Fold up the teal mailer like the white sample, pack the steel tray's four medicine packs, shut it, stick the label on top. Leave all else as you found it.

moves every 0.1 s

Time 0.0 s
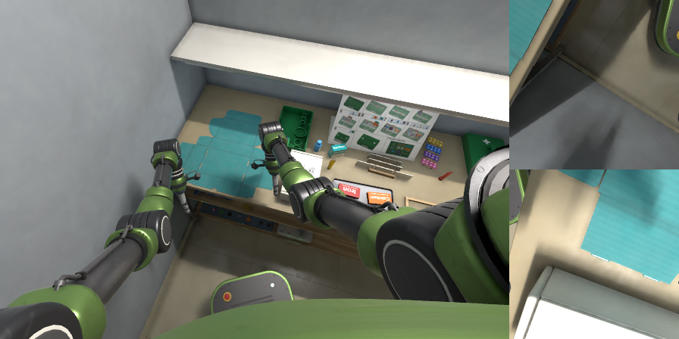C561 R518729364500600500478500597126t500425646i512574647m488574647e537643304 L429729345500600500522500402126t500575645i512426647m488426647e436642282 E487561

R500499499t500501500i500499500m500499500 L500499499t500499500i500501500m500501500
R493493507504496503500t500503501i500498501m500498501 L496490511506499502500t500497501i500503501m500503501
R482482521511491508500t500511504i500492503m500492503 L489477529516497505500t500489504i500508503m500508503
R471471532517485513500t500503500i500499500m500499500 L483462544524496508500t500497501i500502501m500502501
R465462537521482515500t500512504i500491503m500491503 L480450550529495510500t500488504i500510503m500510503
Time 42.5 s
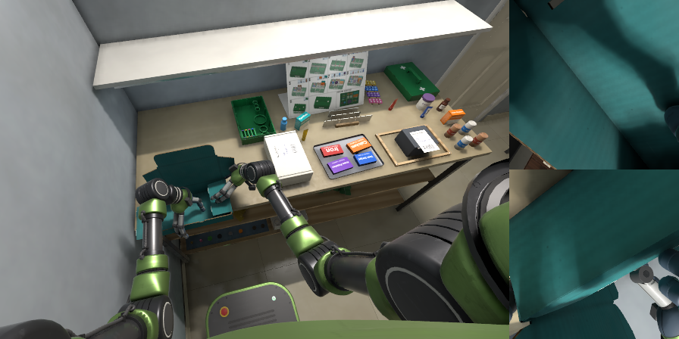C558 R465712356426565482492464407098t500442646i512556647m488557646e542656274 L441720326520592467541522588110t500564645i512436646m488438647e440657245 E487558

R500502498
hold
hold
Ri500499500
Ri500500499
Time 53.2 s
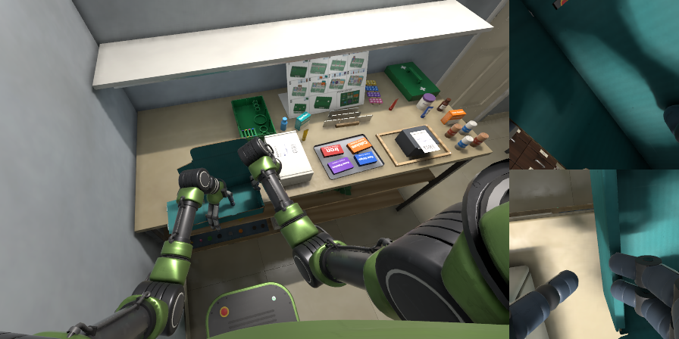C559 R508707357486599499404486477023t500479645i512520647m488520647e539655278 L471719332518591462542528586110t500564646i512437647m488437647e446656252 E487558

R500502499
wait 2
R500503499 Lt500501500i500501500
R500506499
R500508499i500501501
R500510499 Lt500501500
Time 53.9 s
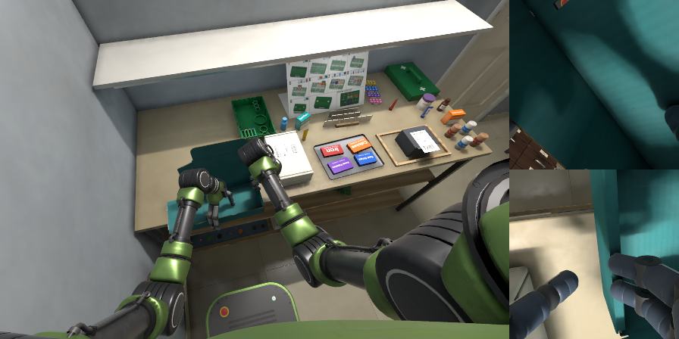C559 R508708358485599499404485477023t500479645i512519646m488519646e539655278 L471719332518591462542528586110t500564646i512437647m488437647e446656253 E487558

R500510499500500499500i500502502 Lt500501500
Rm500502501 Li500499500
Ri500503502
Ri500504503
Rm500503502
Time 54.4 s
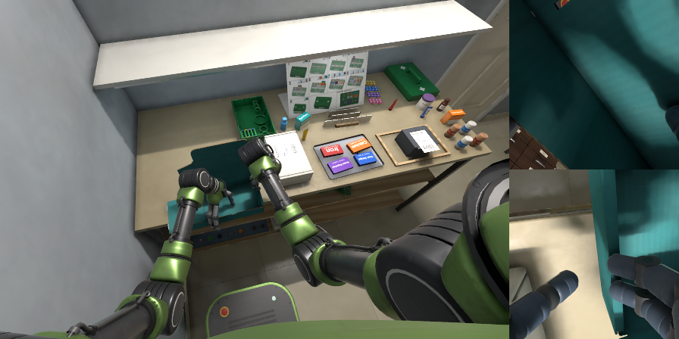C558 R508708358485599498404485477022t500479645i512518645m488519645e539655279 L471719333518591462542528586111t500565646i512437647m488437647e446656253 E487558

Ri500505503
Rm500504502
Ri500505503
R501508499i500505504 L500500498
R501496499i500505504m500504502 L499490496501502500500
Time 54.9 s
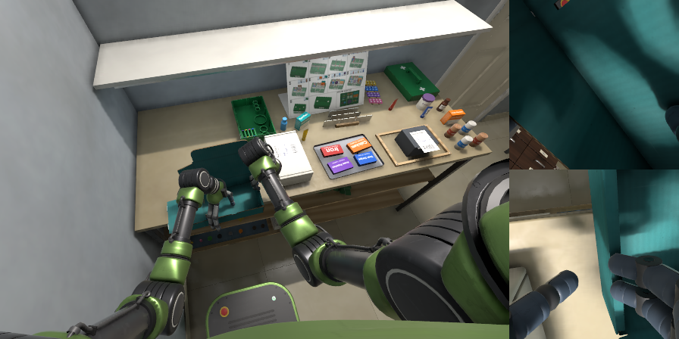C558 R508708358485599498404485477023t500479645i512519645m488519646e539655279 L471719332518591462542528586111t500565646i512436647m488437647e446656253 E487558

R499484499501501500500t500498500i500508504m500506502 L497477493504504499500
R484477495503505505500m500506502 L494460491507506499500
R467474491506510512500t500498500i500505501m500501500 L489449489509506500500t500497500i500503500m500502500
R456480487508514518500i500498498m500498499 L481447489510506500500t500493502i500505501m500504501
R454489486508516522500 L471453492511504499500t500497500i500502500m500502500
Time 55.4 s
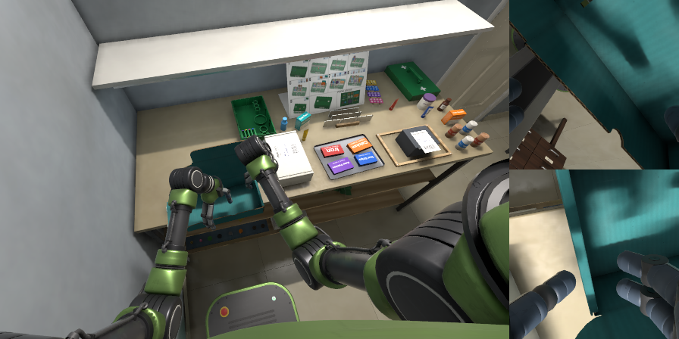C559 R502701356478598503404479482031t500477645i512526649m488525648e539655276 L469707329516593468547521586109t500564646i512438647m488438647e445657244 E487558

R458500488508517523500i500497498 L458468497512501497500t500498500i500501500
R462509490508516523500 L446482502513498496500t500490501i500507501m500507501
R468521492507514520500 L437493505514496495500t500499499i500502499m500501499
R474530493506511516500 L432498507514495494500t500497499i500503499m500503499
R482542494 L431502508515495494500t500499499i500502499m500502499
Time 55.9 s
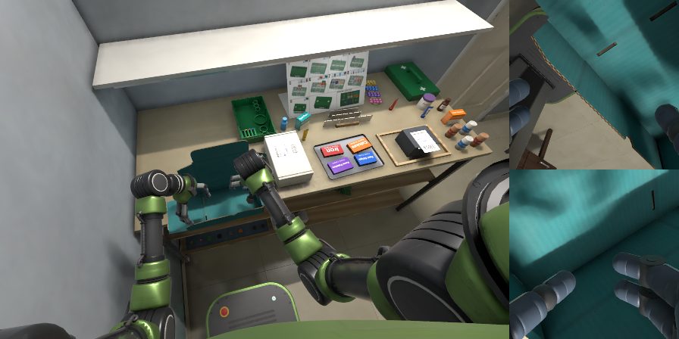C559 R485705353453585521412452499028t500477645i512523647m488523647e543657268 L448697330522597487547502588097t500557646i512443647m488443647e442658238 E487558

R488548495502504505500 L433506512514495494500t500496500i500504500m500504500
R493543497 L439513519510495496500t500495500i500505500m500505500
R496533499 L446520528505496497500t500495500i500505500m500505500
R498524500 L453528538499497499500t500496500i500505500m500504500
R499518501 L460532542497498499500i500502500m500502500
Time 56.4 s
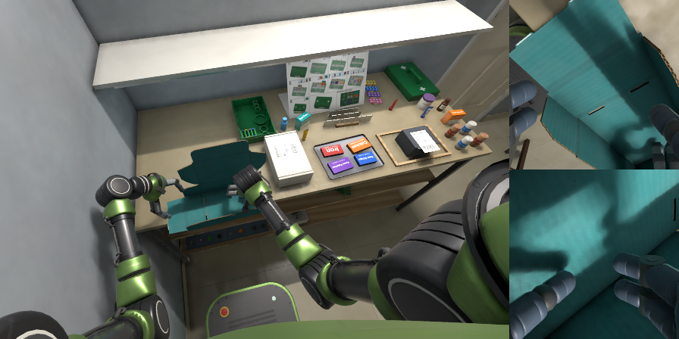C559 R481720352450583524415448501028t500477645i512523647m488523647e543657268 L424703339529596499541488590085t500551646i512449646m488449647e437657245 E487558

R499512500 L473525532496499500500t500490500i500508500m500508500
R500507499 L486514518t500499500i500502500m500503500
Rt500496502 L495505506t500494500i500506500m500505500
Rt500494503 Lt500504500i500498500m500499500
Rt500492503 Lt500503500
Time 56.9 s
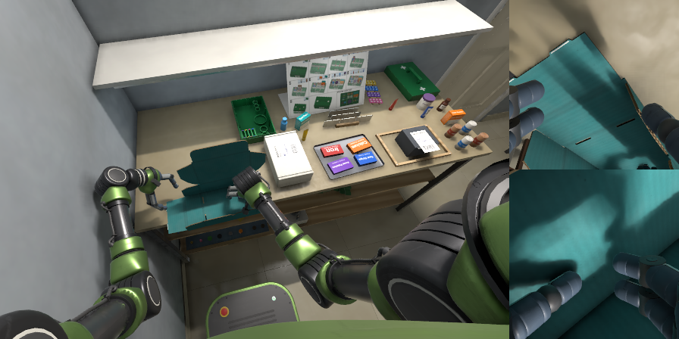C559 R481722353450583525415448501023t500482643i512523647m488523647e543657268 L417709347529596496540492591074t500546646i512455647m488454647e431654255 E487558

Lm500498500
Rt500490504
Rt500489504
R500496497t500496502i500498500m500498500
R502481494500498500500t500502500i500495499m500495499
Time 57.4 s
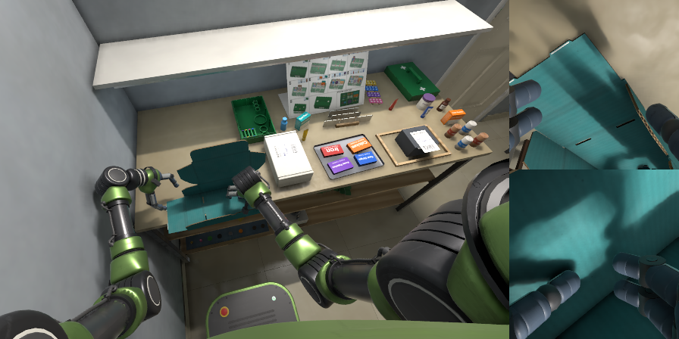C559 R481721352450583525414448501025t500480645i512522647m488522647e543657268 L417709347529596496540492591080t500549646i512452647m488452647e432654256 E487558

R505464493500497500500t500507498i500492498m500492498
R508448495t500499500i500499500m500499500
R514446498498496497500
R520452502496492491500
R527462506493488484500
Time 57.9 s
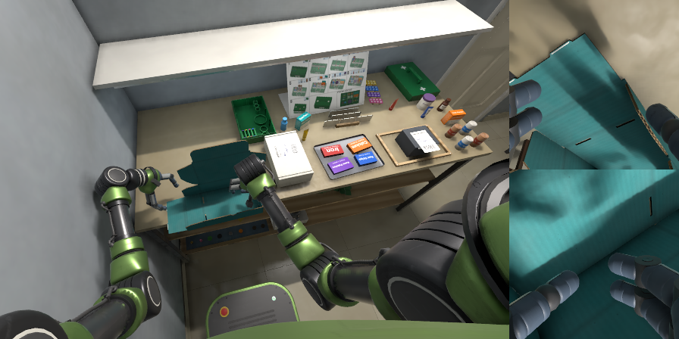C559 R486704351453586520412452497023t500479645i512519646m488519647e544657267 L417709347529596496540492591080t500549646i512452647m488452647e432654255 E487558

R532471509492484479500
R536483510492484477500
R538495510493485479500
R539506509493487481500
R540512508494488483500
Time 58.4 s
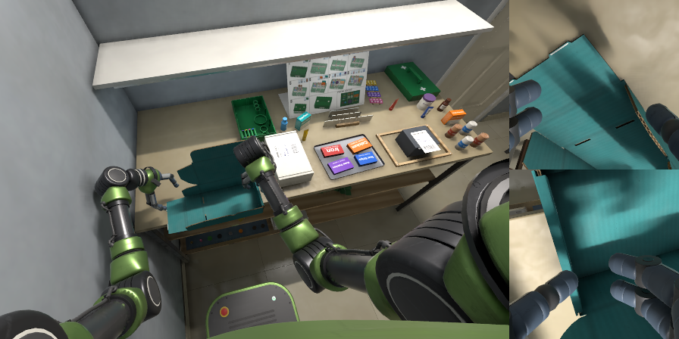C559 R500700355476597503404477481023t500479645i512520647m488520647e540655275 L417709347529596496540492591080t500549646i512452647m488452647e432654255 E487558

R533515507495490486500
R522516504
R510515502
R504514500500499498500
R501511499
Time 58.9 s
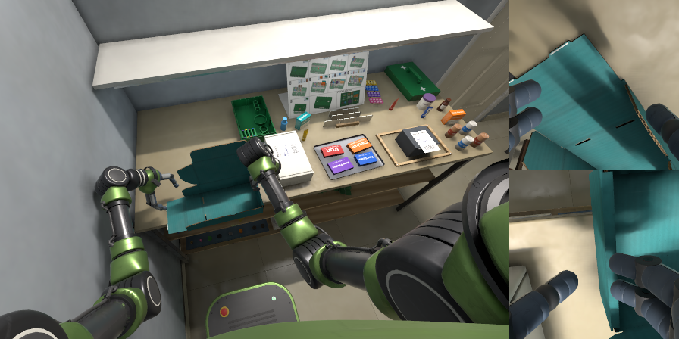C559 R508706356486599498404486475023t500479645i512520647m488520647e540655277 L417709347529596496540492591080t500549646i512452647m488452647e432654255 E487558

hold
hold
hold
R500505499
R500509499
R500513499
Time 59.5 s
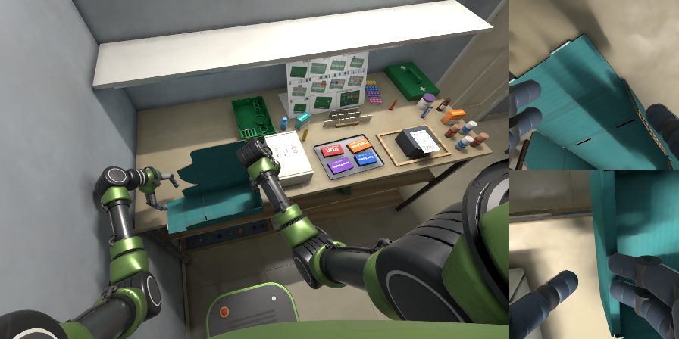C559 R507707357486599498404486475023t500479645i512519646m488519646e540655278 L417709347529596496540492591080t500549646i512452647m488452647e432654255 E487558

R500516499
R501516499i500502502m500502501
hold
Ri500504503
Ri500504504m500504503
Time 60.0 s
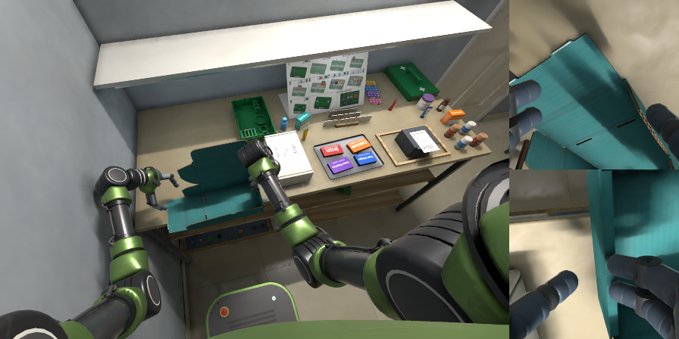C558 R507708358484599498405484475022t500479645i512518644m488518645e539655279 L417709348529596496540491591080t500549646i512452647m488452647e432654257 E487558

hold
Ri500505505m500504504 L501500501
Rm500505504
Ri500505505
R502512499i500506505
R502498499m500506504
R500484499501501499500t500498500i500509504m500508503
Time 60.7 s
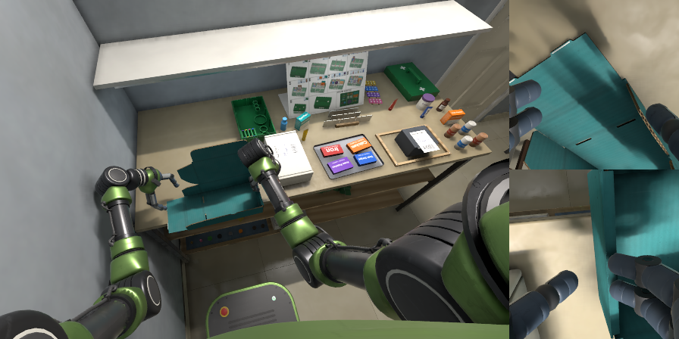C558 R507708358484599498404484475023t500479645i512519647m488519647e539655279 L417709348529596496540491591080t500549646i512452647m488452647e432654256 E487558

R485476495503505505500m500508502
R468472491506510512500i500504500m500501499
R458478486508514518500i500498498m500497498
R455489485508516521500i500496497
R459500487508517523500
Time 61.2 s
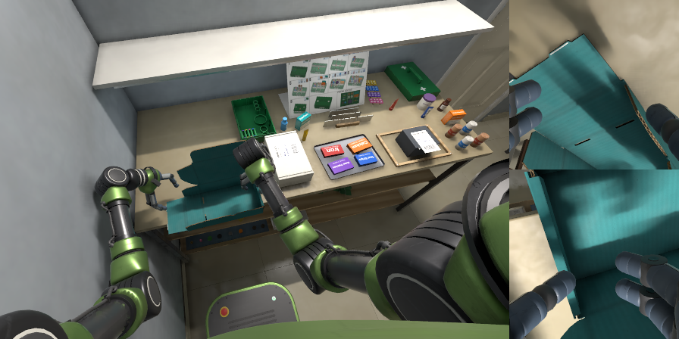C559 R496700354470595507405472485029t500477645i512524648m488523647e540656274 L417709347529596496540492591080t500549646i512452647m488452647e432654255 E487558

R463510489508517523500
R469521491507514520500
R475530492505511516500
R482541494503507510500
R488548495
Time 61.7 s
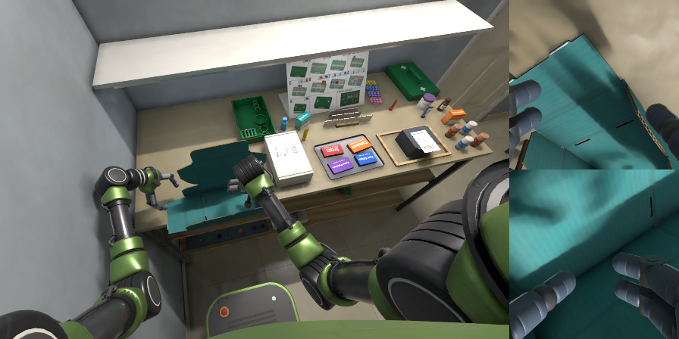C559 R483708351451584522414450499028t500477645i512522646m488523647e544657266 L417709347529596496540492591080t500549646i512452647m488452647e432654255 E487558

R493543497
R496533499
R498523500
R499518500
R499512500
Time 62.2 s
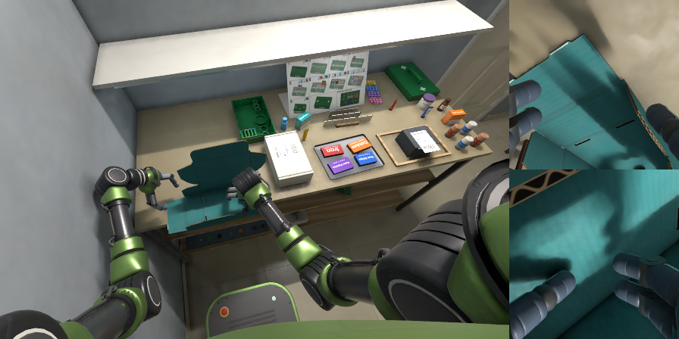C559 R481721350450583523414448500028t500477645i512522646m488523647e543657267 L417709347529596496540492591080t500549646i512452647m488452647e432654255 E487558

R500507499t500498501
hold
Rt500494502
Rt500493503
Rt500491503
R499505499t500490504 L501501500
R499507499t500489504 L503509503
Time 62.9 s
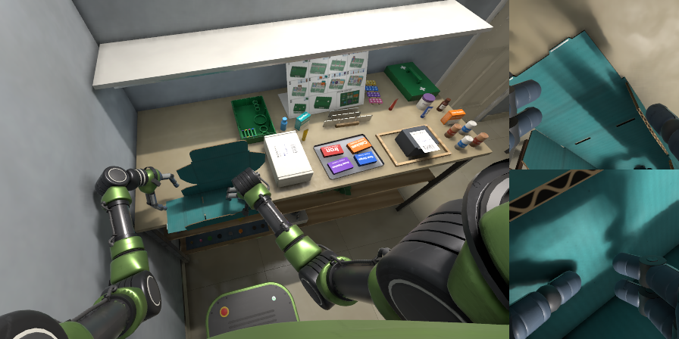C559 R481722351450583524414449500024t500481644i512522646m488523647e543657268 L417709347529596496540492591080t500549646i512452647m488452647e432654256 E487558

R499510499t500489504 L507518506
Rt500488504 L515521508
Rt500486504 L522518507
R498510499t500484504 L526511494502500503500
Rt500483505 L525506480503500506500
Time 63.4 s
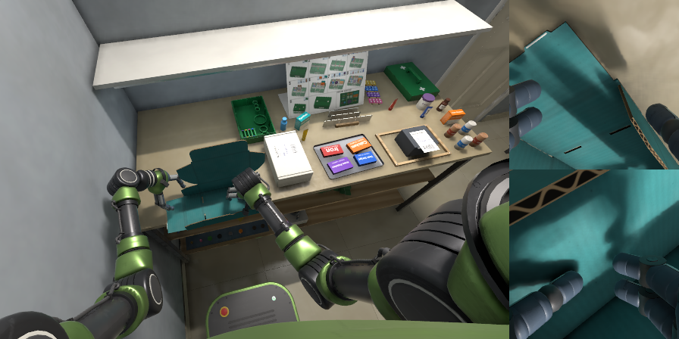C558 R481722352450583524414449500022t500483643i512522646m488523647e543657268 L423716350528596496540492591080t500549646i512452647m488452647e433654257 E487558

Rt500481505 L522502473506504510500
Rt500480505 L518500474507508512500
Rt500478505 L515500479508512514500
Rt500477505 L514500484508514515500
Rt500476506 L514501489509516514500t500499500
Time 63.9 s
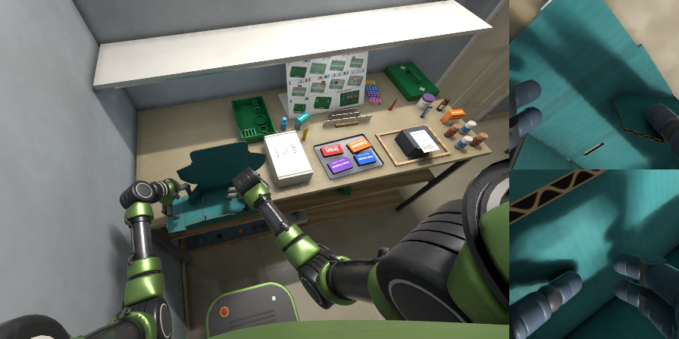C558 R481722352450583524414449499023t500482643i512522646m488523647e542657269 L430716341512599504551491586081t500550646i512452647m488452647e440658242 E487558

Rt500476506 L515501494510516514500
Rt500475505 L515501497511516513500
Rt500474505 L516500500511516514500
Rt500474505 L516500504511516514500
L516500508511517514500
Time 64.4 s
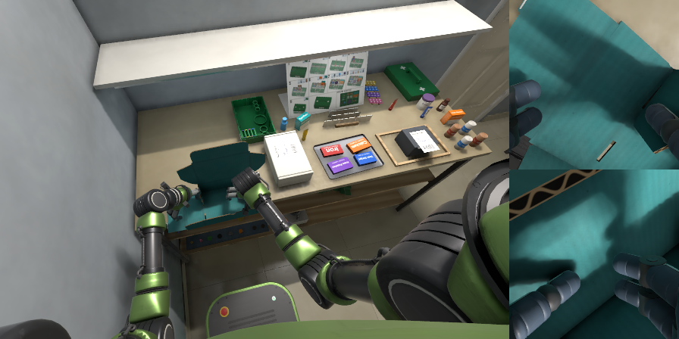C558 R481722352450583524414449499025t500480645i512522646m488523647e542657269 L435716340495598517569491571080t500549646i512452647m488452647e443658234 E487558

R499512499t500473504 L515500512511517513500
Rt500473504 L515500514511516513500
Rt500473504 L514500517511516513500t500500499
Rt500472504 L514500519512516513500
L513499524513516513500
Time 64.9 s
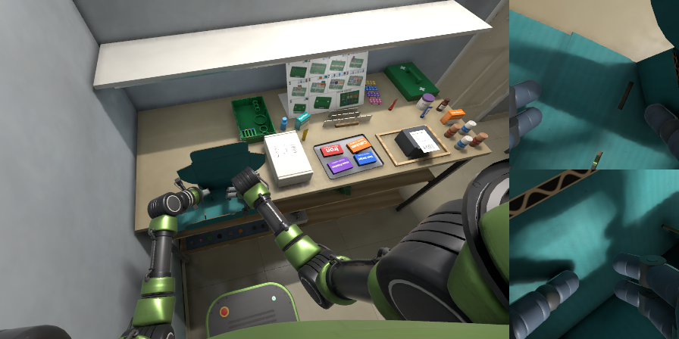C558 R481722352450583524414449499026t500480645i512522646m488523647e542657269 L441716345483593534585496553078t500548645i512452647m488452647e443658232 E487558

Rt500472504 L512499527513515512500t500502500
Rt500471503 L509500522
L505498511
L502490489497499499500t500502500
Rt500471503 L501480469490494495500
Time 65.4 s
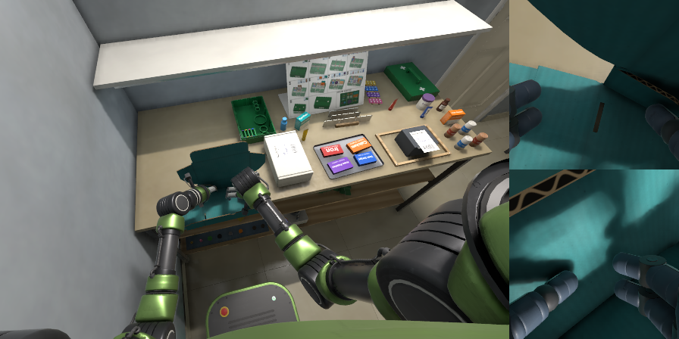C558 R480722352450583524414449499027t500479645i512522646m488523647e542657269 L444715351479586546591500542080t500549645i512452647m488452647e443658233 E487558

Rt500471504 L496475453487491492500
L490476445486491490500
L483480442487491489500t500501501
L479483441488491489500t500500501
L481487439490490490500t500499500
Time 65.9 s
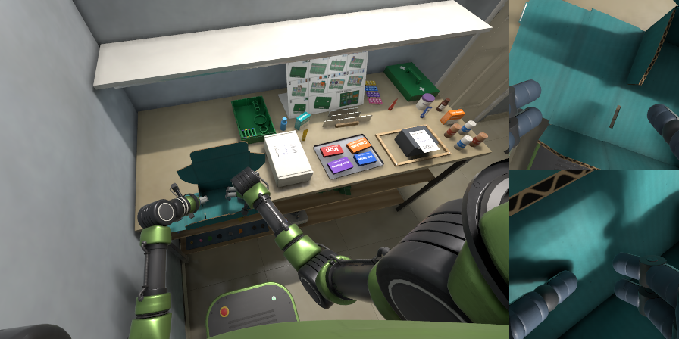C558 R480721352450583524414448499027t500478645i512522646m488523647e542657269 L441707333485594531586497551081t500550645i512452647m488452647e445658221 E487558

L484491438491488492500
L489499441492487493500
L493509448493487495500
Rt500471503 L494526463495490497500
L493539481497495498500
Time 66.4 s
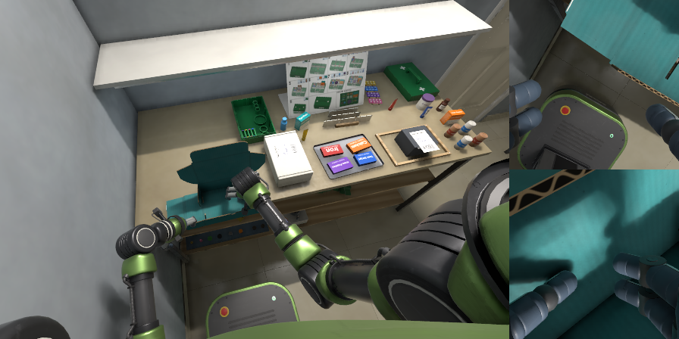C558 R480721352450583524414448499027t500478645i512522646m488523647e542657269 L436705310492598519576494564080t500549645i512452647m488452647e452654205 E487558

L489536507500502498500
L486524529502509496500
L489512546504515495500
L495505553504518495500
L506503552502521495500
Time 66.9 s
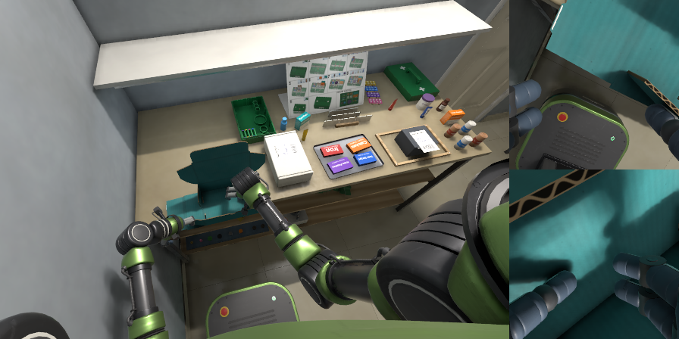C558 R480721352450583524414448499028t500478645i512522646m488523647e542657269 L432716317499598521582489556079t500548645i512452647m488452647e450657216 E487558

L517501548499521496500
L529499537495520498500
L538498525493517502500t500502500
L543496509492516507500
L541495496493515511500
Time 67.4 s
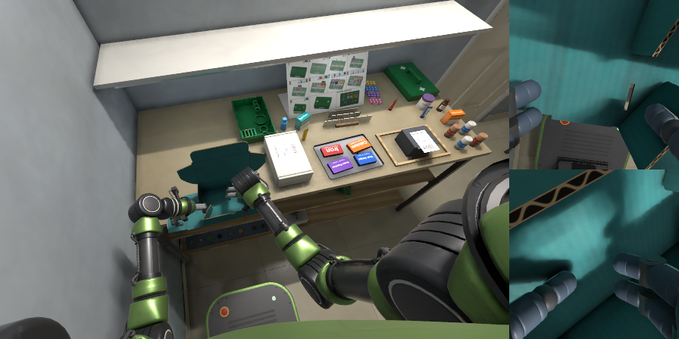C558 R480721352450583524414449499027t500478645i512522646m488523647e543657269 L443716330505599515594491534079t500549645i512452647m488452647e444658232 E487558

L530496492495512510500t500502501
L516496495498506506500
Rt500472504 L503490502503499503500
L495481507508493503500
L490474505513490504500
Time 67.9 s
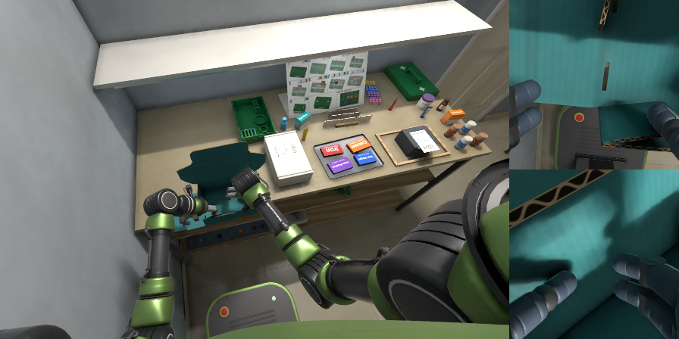C558 R480721352450583524414449499027t500478645i512522646m488523647e542657269 L449712329496599514596500527081t500550646i512452647m488452647e444658231 E487558

L487471499515490505500t500500499
L486470490516490506500
L486471485516491506500t500499499
L489479487512493505500t500499500
L493488493
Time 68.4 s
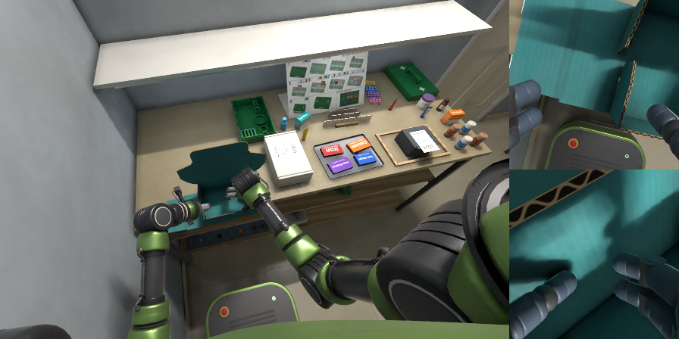C558 R480721352450583524414448499027t500478645i512522646m488523647e542657269 L444701326486594532592500540080t500550645i512452647m488452647e445657216 E487558

hold
hold
hold
hold
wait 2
L501501502
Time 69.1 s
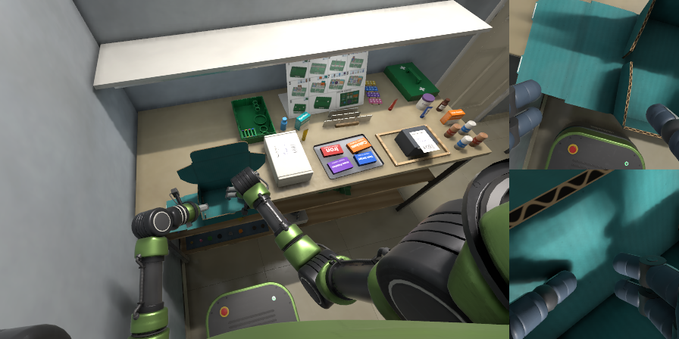C558 R480721352450583524414448499027t500478645i512522646m488523647e542657269 L443699325485593535591500541080t500549646i512452647m488452647e446657214 E487558

L501502504
hold
L500502503
hold
hold
L499502497503512507500i500501500
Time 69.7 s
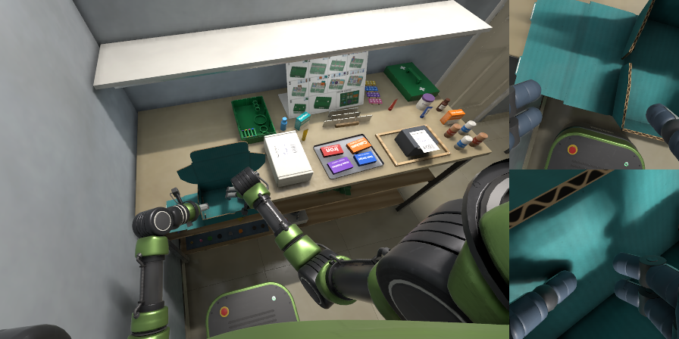C558 R480721352450583524414448499027t500478645i512522646m488523647e542657269 L443700326484593535591500541080t500549646i512452647m488452647e445657215 E487558

L497503492507523514500t500493500i500505500m500505500
L496503488510533520500t500497500i500503500m500503500
L495503487511537522500t500495500i500505500m500505500
L495503487511538523500t500496500i500505500m500505500
L495505487511538523500t500495500i500505500m500505500
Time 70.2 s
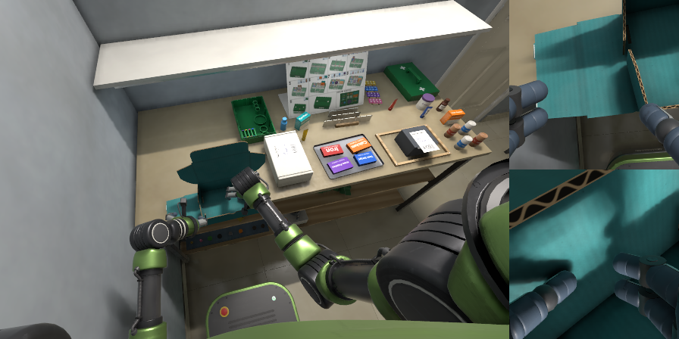C558 R480721352450583524414448499027t500478645i512522646m488523647e542657269 L441700321480582554597523500068t500543646i512458647m488458647e447655207 E487558

L494506489508537525500t500495500i500505500m500505500
L494507490505535527500t500495500i500505500m500505500
L493509492502533530500t500495500i500505500m500505500
L493510493499532532500t500492499i500506499m500506499
L492512494498531533500t500484497i500512498m500512498
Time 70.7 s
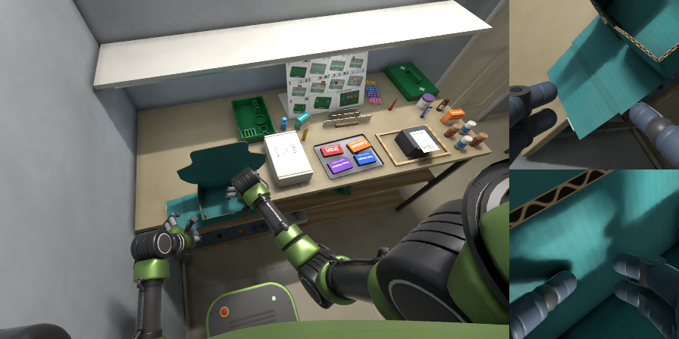C558 R480721352450583524414448499027t500478645i512522646m488523647e542657269 L438703317480571568572558461052t500534645i512465646m488465646e447653202 E487558

L492512495497531534500t500501500i500501500m500501500
L492513495496530534500t500504501
L492512495496530534500
L492513494497530534500
L491512495497530534500
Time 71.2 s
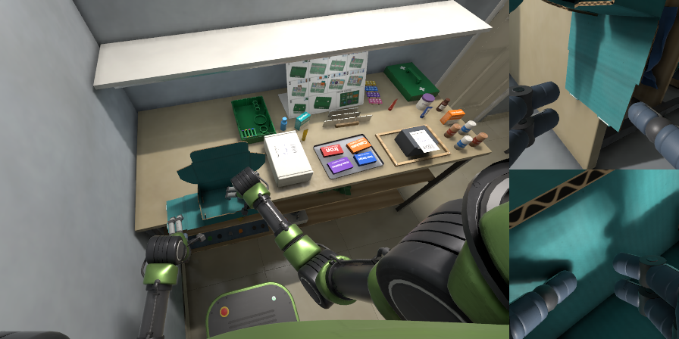C558 R480721352450583524414448499027t500478645i512522646m488523647e542657269 L435708315479564574518577439053t500535646i512466646m488465646e444653199 E487558

L491512495497530534500t500501500
Rt500473504 L491513494497530535500
L490517494497528536500
L488521493496525536500
L486523493496523537500
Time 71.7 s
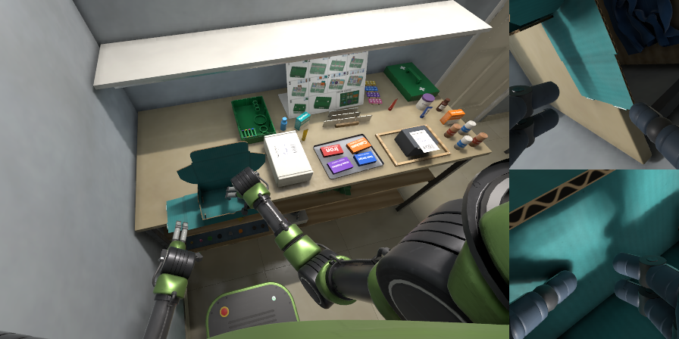C558 R480721352450583524414448499027t500478645i512522646m488523647e542657269 L431714312479557579458568440053t500536646i512466646m488465647e439651196 E487558

L486524492496522537500
L486523493496523537500
L488523494496523537500
L489521495496523537500
L490521496497522537500
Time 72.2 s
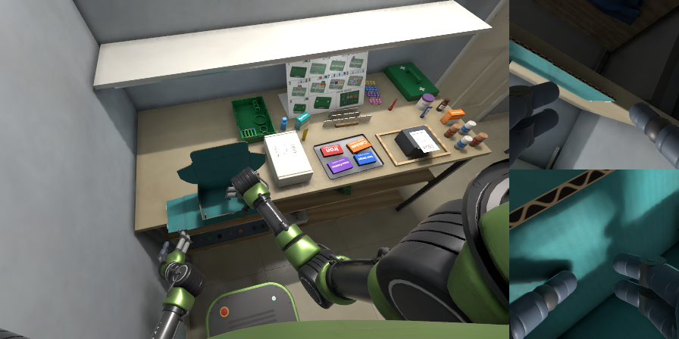C558 R480721352450583524414449499027t500478645i512522646m488523647e542657269 L426722309478551583419537455053t500536646i512466646m488465647e434651195 E487558

L491523500497521536500
L492526505498519532500
L493529513500513523500
L493530520502507513500
Rt500472503 L493526527
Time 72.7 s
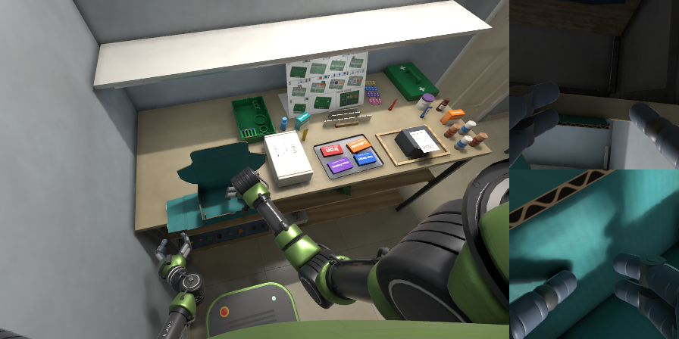C558 R480721352450583524414449499027t500478645i512522646m488523647e543657269 L423733312478543588403501476053t500536646i512466646m488465647e436653202 E487558

L492520530
L494512524
hold
hold
hold
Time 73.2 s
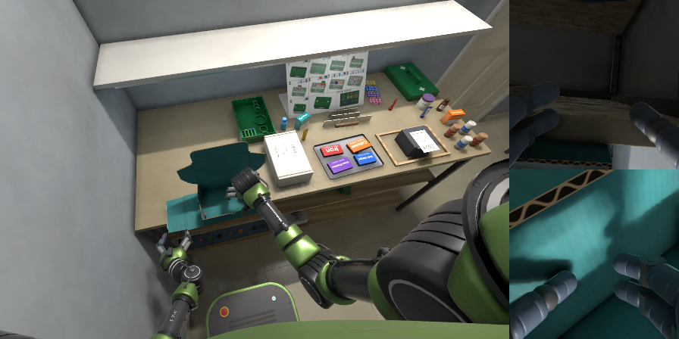C558 R480721352450583524414449499027t500478645i512522646m488523647e542657269 L421736319478542588403500476053t500536646i512466646m488465647e440656211 E487558

hold
L498487503
L496472504
L496461505500503498500
L498457505500505495500
L501455507500508492500
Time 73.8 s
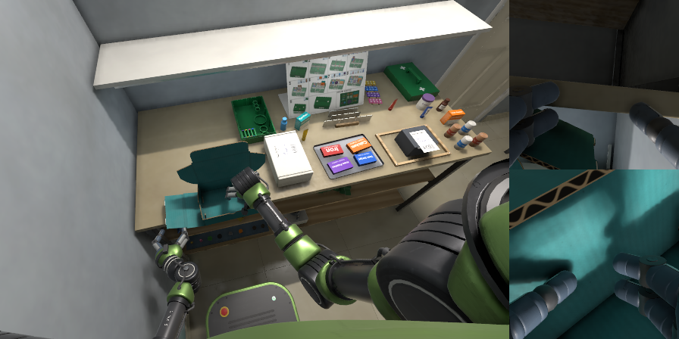C558 R480721352450583524414449499027t500478645i512522646m488523647e542657269 L420727319481543588403502478054t500536646i512466646m488465647e441654204 E487558

L503455508500509490500
L510458511499512489500
L518462514497514489500m500499500
L525466517494515489500
L529468520493514489500
